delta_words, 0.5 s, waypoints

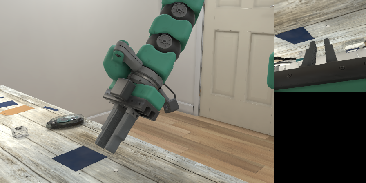R -55 247 549, -50 73 -46, 67 -1 -74, 20. Camera 292, 0 26 96, 100 0 0

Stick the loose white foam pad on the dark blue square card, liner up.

R right 24 down 11 near 11 ccw 2
